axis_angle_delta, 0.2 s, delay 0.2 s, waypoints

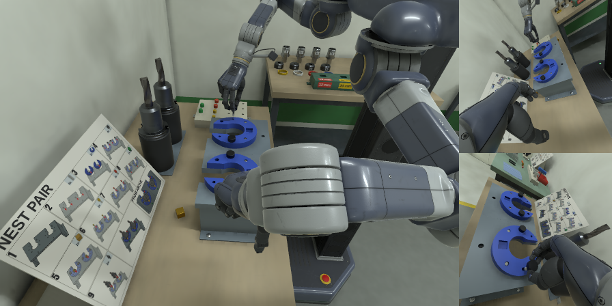R 386 -64 208, 0 0 -100, 50 86 0, 18, tips 15 29 124, 23 62 126, 6 61 125, -10 43 56, -22 42 51. L 345 478 291, 0 0 -100, -34 94 0, 73, tips 14 -3 124, 24 -90 125, 6 -91 125, -10 -40 66, -21 -39 60. Base. Camera 379 738 656, 1 -77 -64, -100 -5 3

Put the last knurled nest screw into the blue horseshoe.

right position: 0.2 0.0 -0.7; rotation: 0.86 0.51 0.00 1.6; gripper: 0.4; thumb: 0.2 1.9 -0.6; index: -0.2 -1.1 -0.3; middle: -0.1 -0.8 -0.3; ring: 0.0 0.0 0.0; little: 0.1 -0.2 0.2
left position: 0.0 0.0 0.0; rotation: 0.20 0.22 -0.95 0.7; thumb: 0.0 0.0 0.0; index: 0.0 -0.1 0.0; middle: 0.0 0.0 0.0; ring: 0.0 0.0 0.0; little: 0.0 0.0 0.0
base: 0.0 0.0 0.0
